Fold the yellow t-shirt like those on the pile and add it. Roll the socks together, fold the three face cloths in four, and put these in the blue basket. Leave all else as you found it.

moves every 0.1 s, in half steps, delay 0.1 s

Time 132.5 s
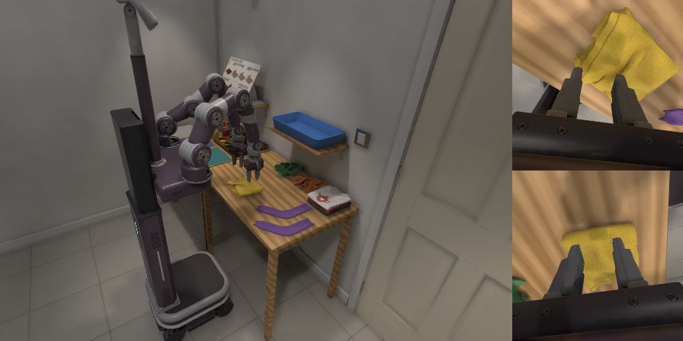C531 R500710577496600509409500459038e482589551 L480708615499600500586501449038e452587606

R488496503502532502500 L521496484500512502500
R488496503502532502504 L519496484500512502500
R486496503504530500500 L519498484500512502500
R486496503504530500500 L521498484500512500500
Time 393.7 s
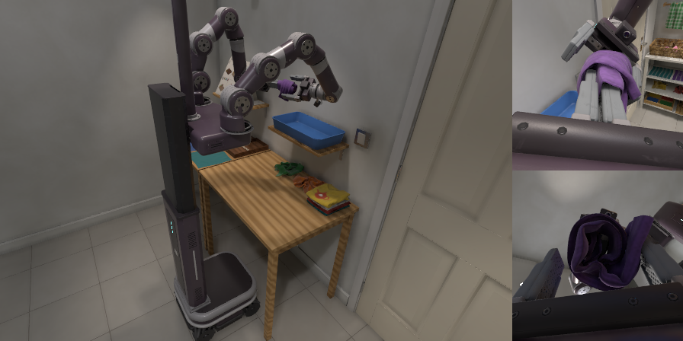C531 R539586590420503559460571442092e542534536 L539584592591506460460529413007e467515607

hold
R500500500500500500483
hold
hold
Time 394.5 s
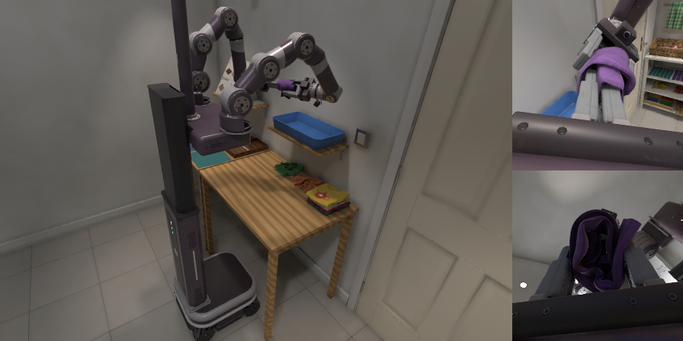C531 R539586590420503560460571442059e542534536 L539584592591506460460530413007e467515607

R498498500500500498493
hold
R496498498500500500500
R496498498500500500490
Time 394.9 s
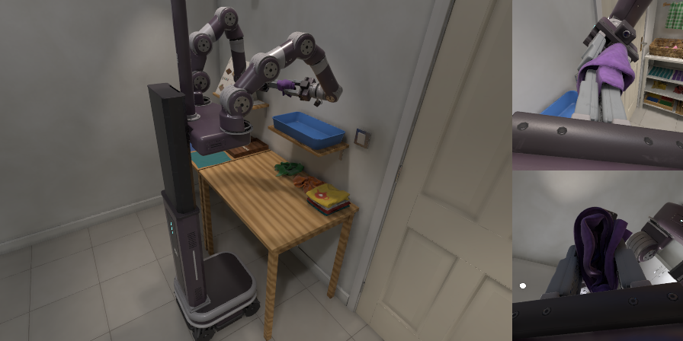C531 R539585590420504560460571442042e542534536 L539584592591506460460530413007e467515607

R496498498500500500490
R498498498500500500496
hold
hold
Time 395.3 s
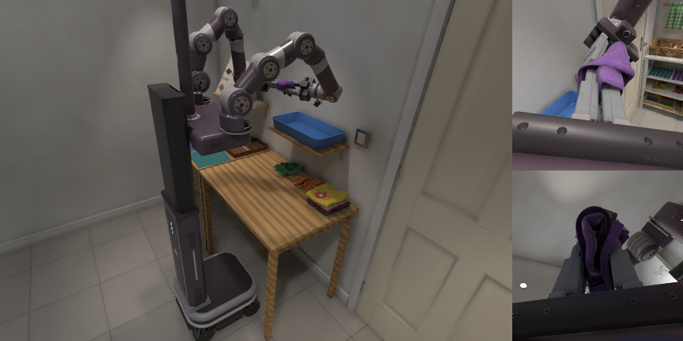C531 R539585590420504560460571442029e542534536 L538584592591506460460530413007e467515607

hold
R496498500500500500490
R496498500500500500490
R494500501500500500494
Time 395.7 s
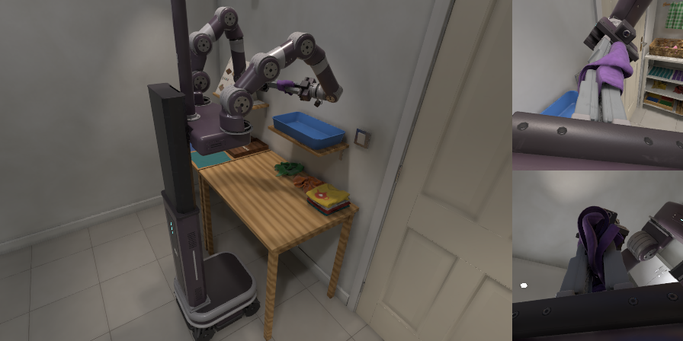C531 R540585590420504560460571442020e542534535 L538584593591506460460530413007e467515607

hold
hold
hold
R494498501500500498492
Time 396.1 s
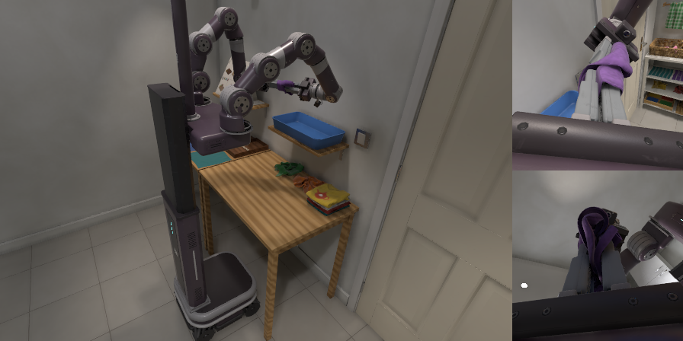C531 R539585590420503560460570442016e542534536 L538584593591506460460530413007e467515607

R494498501500500498492
R494498501502500500494
R494498501502500500494
R494498503500500500494
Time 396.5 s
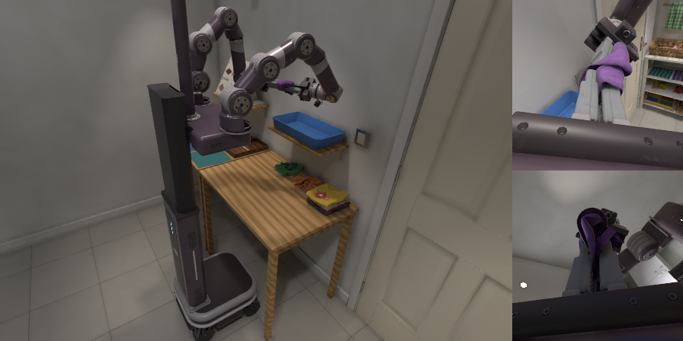C531 R539585590420503560460571442012e542534535 L538584593591506460460530413007e467515607

hold
hold
hold
R494498501
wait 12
L500498498500500500504
hold
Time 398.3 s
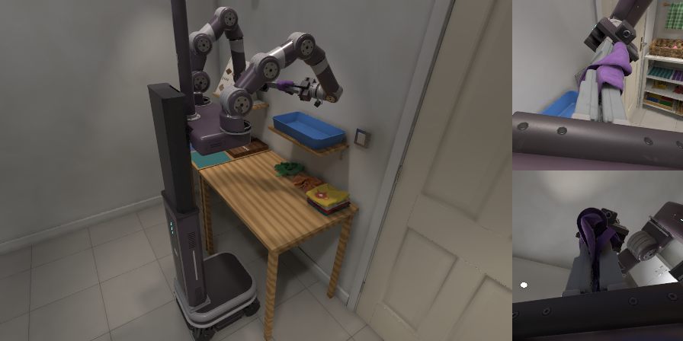C531 R540585590420503560460571442012e542534535 L538584593591505460460530413007e467515607

L500500496
hold
L498500498
L492498501
L486498501
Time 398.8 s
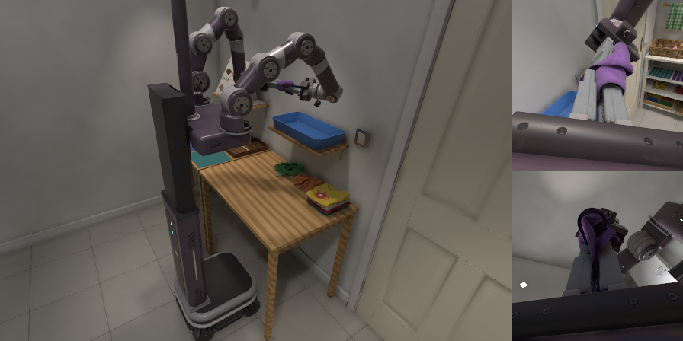C531 R540585589420503560460571442012e542534535 L538584593591505460460530413010e467515607

L480498504
L479496506
L475496509
L473498511
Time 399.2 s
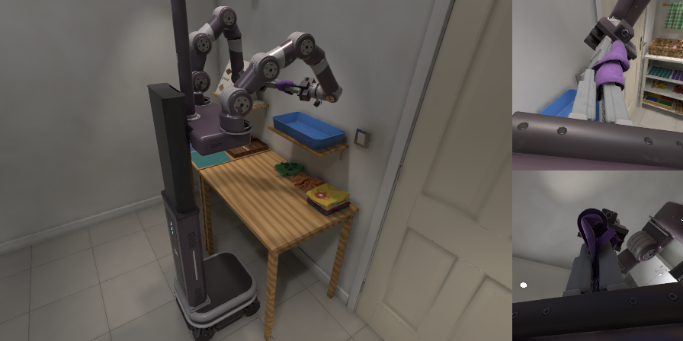C531 R539585590420503560460571442011e542534536 L535584594591506460460530413011e465515608

L473498511502500498500
L471496511504500498500
L469496511508500497500
L469496511510500495500
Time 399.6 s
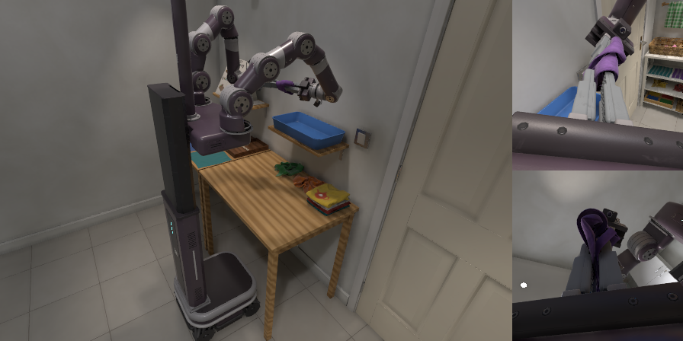C531 R539585590420503560460571442011e542534536 L529584597592505460460531414011e462514610

L473496509510500495500
L477496508510502495500
L484498506
hold
